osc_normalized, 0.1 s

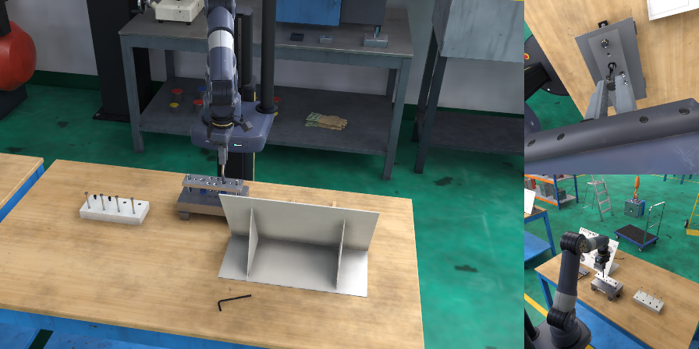R 519 118 1023, 0 0 -100, 100 1 0, 14. Base. Camera 1956 489 1969, -82 -14 -56, -18 98 2

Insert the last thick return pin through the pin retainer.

[-0.003, -0.001, -0.049, 0.000, 0.000, 0.000, 1.00, 0.000, 0.000, 0.000]
